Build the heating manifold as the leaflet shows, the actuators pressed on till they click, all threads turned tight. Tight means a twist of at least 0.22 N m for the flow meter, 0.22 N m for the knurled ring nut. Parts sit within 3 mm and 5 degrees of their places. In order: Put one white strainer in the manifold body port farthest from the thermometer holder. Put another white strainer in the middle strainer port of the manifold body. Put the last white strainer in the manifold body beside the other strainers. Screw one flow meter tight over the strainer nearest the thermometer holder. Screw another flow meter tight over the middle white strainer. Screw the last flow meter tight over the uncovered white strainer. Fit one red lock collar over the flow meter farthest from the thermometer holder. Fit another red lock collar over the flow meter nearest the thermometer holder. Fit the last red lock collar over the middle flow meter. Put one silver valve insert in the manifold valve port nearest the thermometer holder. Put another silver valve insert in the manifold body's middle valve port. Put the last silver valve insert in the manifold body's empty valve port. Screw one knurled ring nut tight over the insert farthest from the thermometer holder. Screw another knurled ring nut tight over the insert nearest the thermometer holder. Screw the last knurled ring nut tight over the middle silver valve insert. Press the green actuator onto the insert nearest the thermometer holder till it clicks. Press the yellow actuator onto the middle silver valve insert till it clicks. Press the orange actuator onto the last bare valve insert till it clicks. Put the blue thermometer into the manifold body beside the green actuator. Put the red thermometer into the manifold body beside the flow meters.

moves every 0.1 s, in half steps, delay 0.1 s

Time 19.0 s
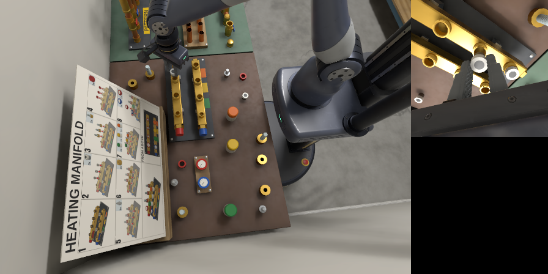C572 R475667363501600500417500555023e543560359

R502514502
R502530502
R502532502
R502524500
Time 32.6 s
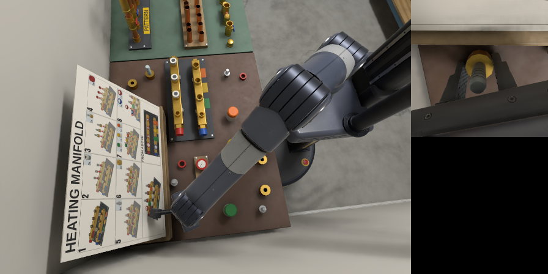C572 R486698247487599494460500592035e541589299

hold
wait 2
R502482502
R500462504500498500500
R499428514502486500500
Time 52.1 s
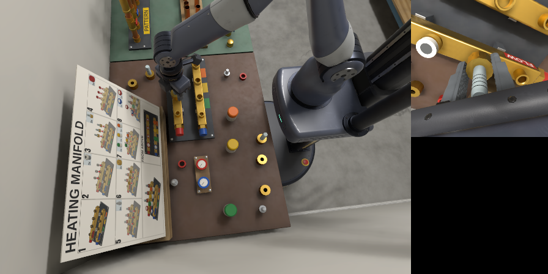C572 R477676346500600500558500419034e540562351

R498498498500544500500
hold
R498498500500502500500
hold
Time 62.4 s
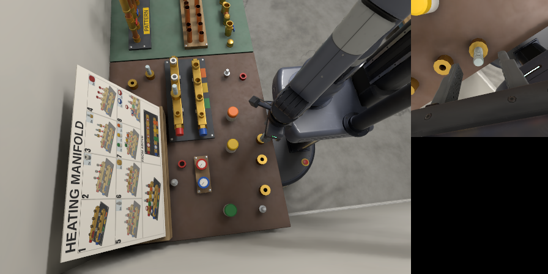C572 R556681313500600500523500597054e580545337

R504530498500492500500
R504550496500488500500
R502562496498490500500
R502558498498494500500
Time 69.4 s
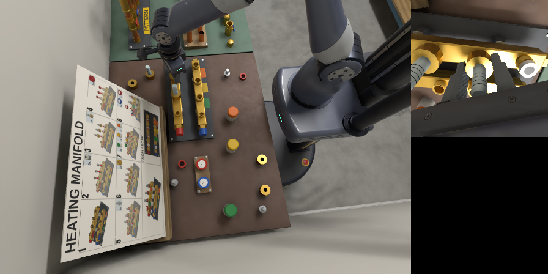C572 R475675364500600500470500595034e539563359

R500508500502622500500
R500508500502620500500
R500508500502620500500
R500508500502620500500
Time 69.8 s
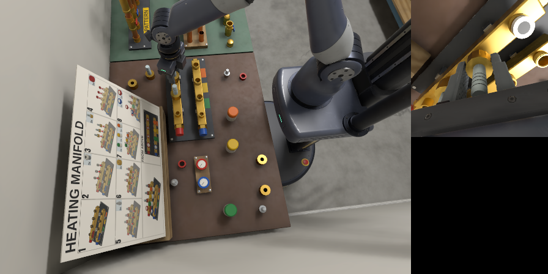C572 R475676363500600500554500584034e539563359

R500508500502622498500
R500508502502618498500
R500508502502622498500
R500506502502620498500
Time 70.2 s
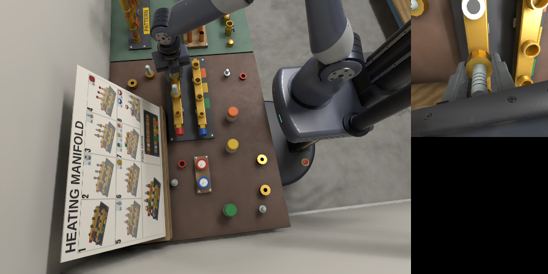C572 R475676363500600500599500511034e539563359

R500506502502620498500
R500506502502620498500
R500506502502622498500
R502506502502616498500
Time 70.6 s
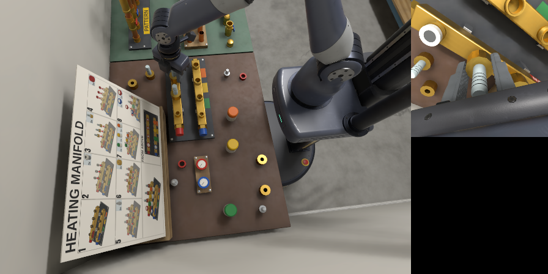C572 R475676363500600500571500430034e539563360

R502506500500600498500
R502506500500580498500
R502506500500546498500
hold
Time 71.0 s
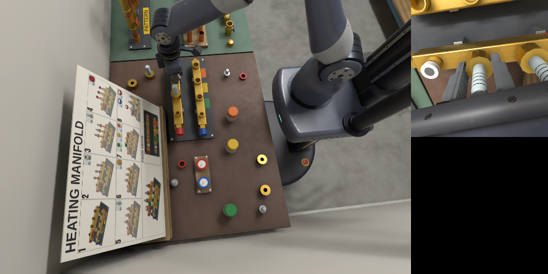C572 R475676364500600499521500402034e539563360

hold
hold
R502506500500500498510
hold
hold
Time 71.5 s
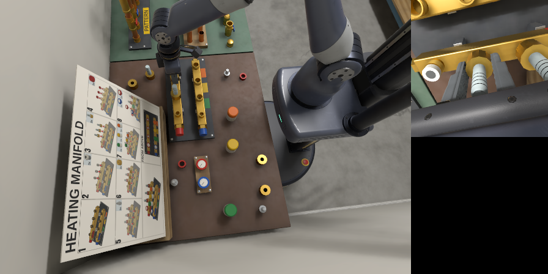C572 R475676363500600500521500402040e539563360

hold
R502498502500476500500
R502498502500434500500
R500498502500404500500
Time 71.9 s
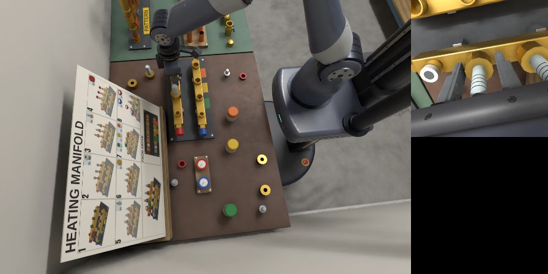C572 R475677364501600500533500406044e539563360

R500498500498390500500
R502500500498390500500
R502500500498392500500
R502498500500390500500
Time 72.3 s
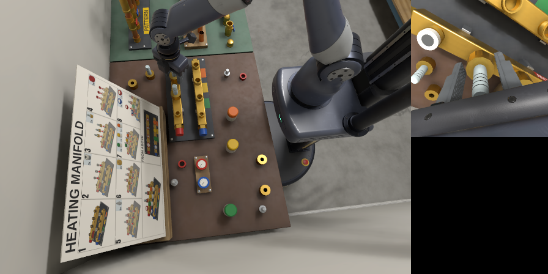C572 R474677364501600500591499458044e539563360

R502498500500392500500
R502498500498390500500
R500498502498392500500
R500498502498390500500
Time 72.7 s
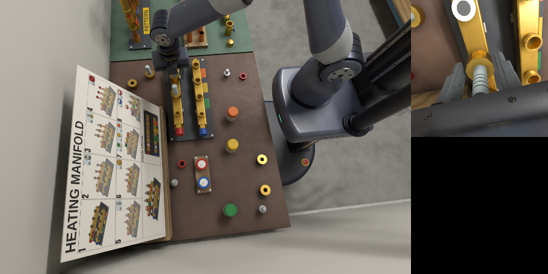C572 R474676363500600500593500537044e539563359

R502498500500390500500
R502498500500390500500
R502498500498390500500
R502498502498392500500
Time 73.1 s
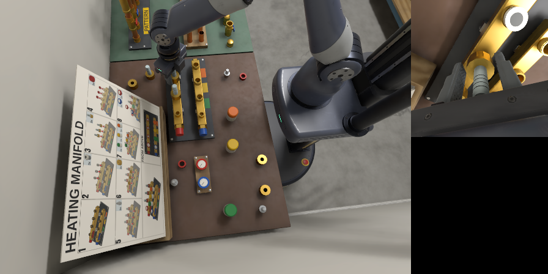C572 R474676363500600500536500593044e539563359

R502498500500394500500
R502498500500392500500
R502498500498390500500
R502498502498390500500
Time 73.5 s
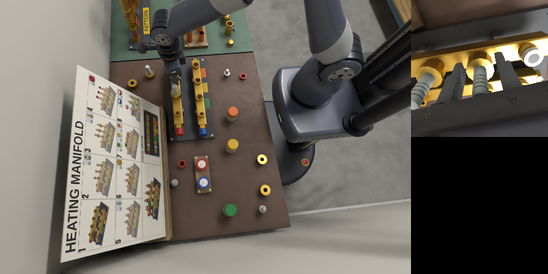C572 R474676363500600500459500591044e539563359

R502498502500390500500
R502498500500392500500
R502498500498390500500
R500498500498400500500
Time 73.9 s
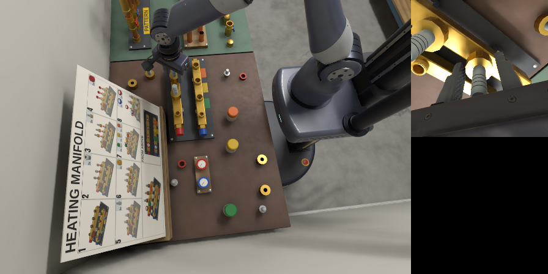C572 R475676363500600500405500533044e539563359

R500498502500416500500
R502498500500444500482
R502498500500474500500
hold
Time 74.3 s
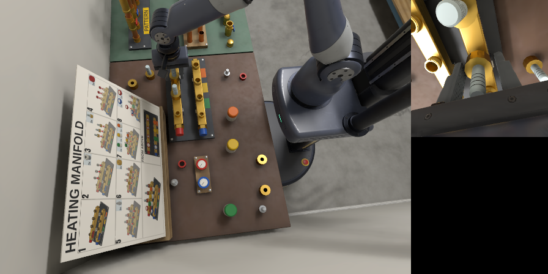C572 R475676363501600500402500480035e539563359

hold
R500500500500526502500
R500500500500568502491
R500500500500600502500
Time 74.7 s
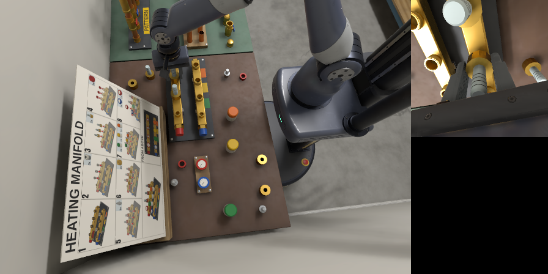C572 R475676363500600500400500492034e539563359

R500500500500610502500
R500500502502610500500
R500500502502608500500
R500500500502608500500
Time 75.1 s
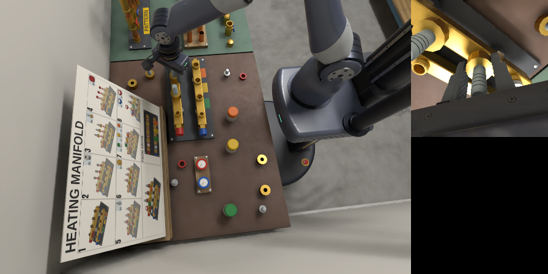C572 R475676363500600499425501566034e539563360

R500500500502610500500
R500500500502610500500
R500500500502608500500
R500500500502610500500
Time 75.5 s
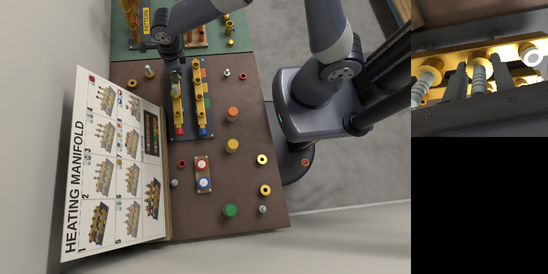C572 R475676364500600499498501600034e539563360

R500500500504608500500
R500500500504610500500
R502500500502608498500
R502500500502610498500
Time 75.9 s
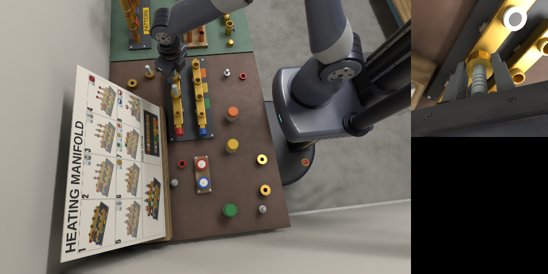C572 R475676364499600499571501571034e539563360

R500500500502608498500
R500500500502606498500
R500500500502610498500
R500500500502608498500
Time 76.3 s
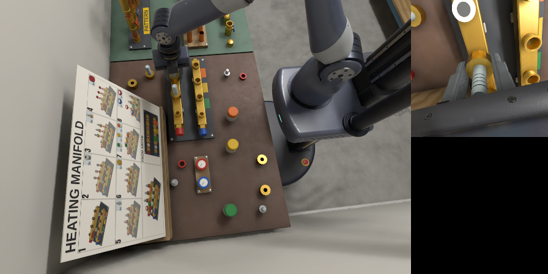C572 R475676364499600499600501498034e539563360

R500500500502610498500
R500500500502610498500
R500500500500610498500
R500500500500598498500
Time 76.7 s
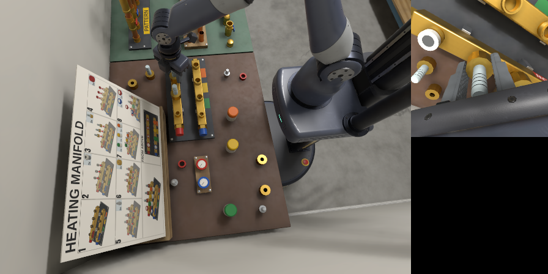C572 R475676364500600500567500426034e539563359

R500500500500584498500
R500500500500556500500
R500500500500526500500
hold
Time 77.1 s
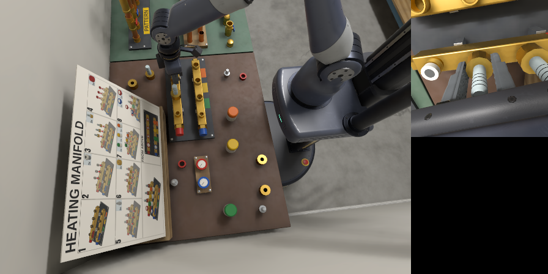C572 R475676364500600500521500402034e539563360

hold
R500500500500500500510
hold
hold
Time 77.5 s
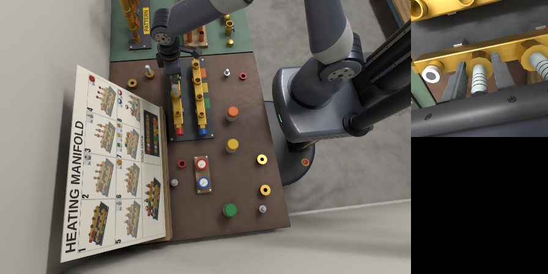C572 R475676363500600500519500402044e539563360

hold
R502498500500492500500
R502498500500454500500
R502498502500414500500
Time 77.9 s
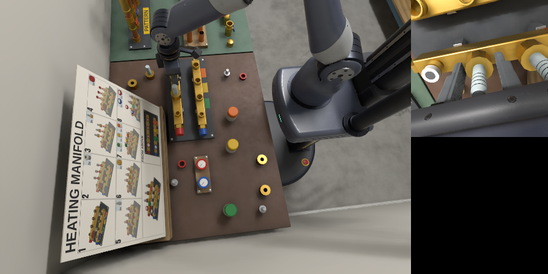C572 R475676363500600500525500403044e539563359

R502498502498394500500
R502498500498392500500
R502498500500390500500
R502500500500390500500
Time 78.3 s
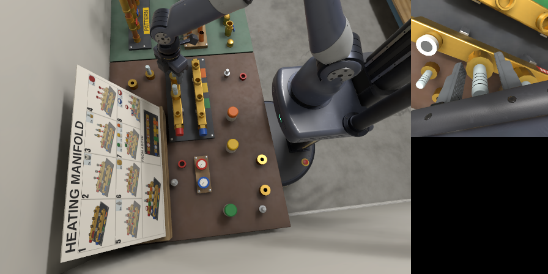C572 R475676363500600500586500448044e539563359

R500500500498390500500
R500500502498390500500
R502498502500392500500
R502498500500390500500
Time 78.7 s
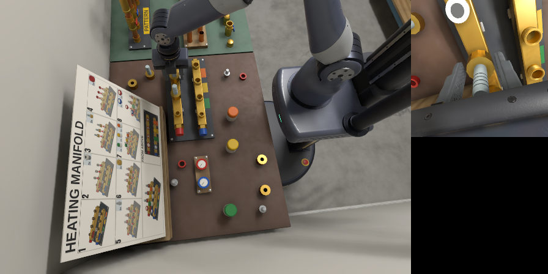C572 R474676364500600500596500527044e539563359

R502498500500392500500
R502500500498390500500
R502498500498390500500
R500498502500390500500
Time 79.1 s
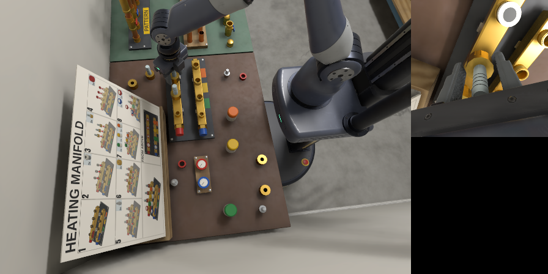C572 R475676363500600500546500589044e539563359

R500498502500392500500
R502500500498392500500
R502500500498392500500
R502498500500390500500
